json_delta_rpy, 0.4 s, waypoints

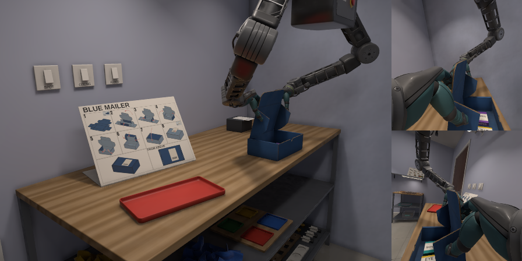R 192 -78 969, -21 62 -75, 49 73 47, 72, tips 14 3 124, 21 90 125, 4 90 125, -12 90 122. L 204 72 973, -30 -58 -76, -37 80 -47, 72, tips 14 -2 124, 21 -89 125, 4 -90 125, -13 -89 121. Base. Camera -392 1246 1194, 62 -75 -23, -77 -63 -2

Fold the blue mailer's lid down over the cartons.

{"right": {"position": {"x": -39.4, "y": 5.3, "z": -36.7}, "rotation": {"roll": -6.8, "pitch": -6.1, "yaw": 4.6}, "grip": 0.71, "thumb": {"thumb_x": 2.0, "thumb_y": 4.0, "thumb_z": 1.0}, "index": {"index_x": 0.0, "index_y": -0.2, "index_z": -0.2}, "middle": {"middle_x": 0.0, "middle_y": 0.2, "middle_z": 0.0}, "ring": {"ring_x": 0.0, "ring_y": -0.1, "ring_z": 0.0}}, "left": {"position": {"x": -40.7, "y": 0.3, "z": -36.1}, "rotation": {"roll": 5.3, "pitch": -7.0, "yaw": -4.8}, "grip": 0.71, "thumb": {"thumb_x": 1.9, "thumb_y": -4.6, "thumb_z": 0.9}, "index": {"index_x": 0.0, "index_y": 0.0, "index_z": -0.3}, "middle": {"middle_x": 0.0, "middle_y": -0.2, "middle_z": 0.0}, "ring": {"ring_x": 0.0, "ring_y": 1.4, "ring_z": 0.0}}, "base": {"forward": 0.0, "left": 0.2, "turn_left": 0.0}}
